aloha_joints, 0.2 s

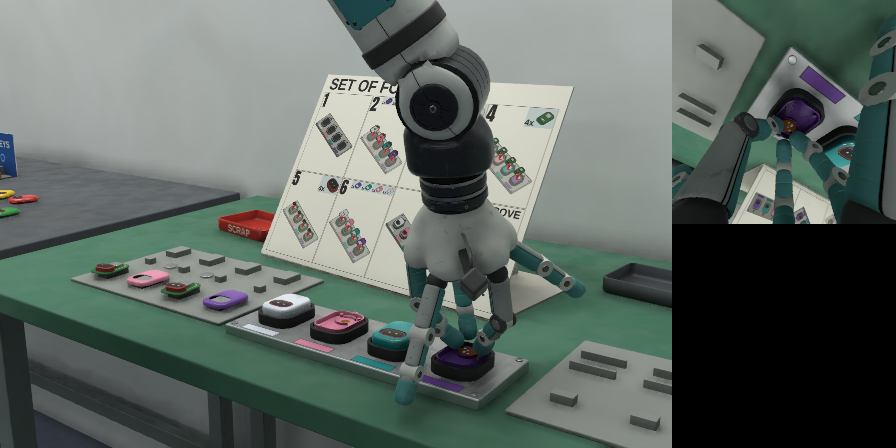R joints 68 56 88 25 29 -145, 340 -560 840, 25 -7 -97, 56 82 8, 13, tips 0 -15 147, 113 -37 129, 8 12 147, -9 12 147, -113 -37 129. Torso joints 755. Base. Camera -388 -700 1138, 90 35 -24, 36 -93 -1
[1.189, 0.973, 1.541, 0.435, 0.502, -2.522, 0.08, 0.000, -0.015, 0.147, 0.113, -0.037, 0.129, 0.008, 0.012, 0.147, -0.009, 0.012, 0.147, -0.113, -0.037, 0.129, 0.755, 0.000, 0.000, 0.000]

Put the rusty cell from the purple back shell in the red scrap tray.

[1.190, 0.979, 1.540, 0.439, 0.498, -2.527, 0.08, 0.000, -0.014, 0.147, 0.113, -0.037, 0.129, 0.009, 0.011, 0.147, -0.008, 0.011, 0.147, -0.113, -0.037, 0.129, 0.755, 0.000, 0.000, 0.000]
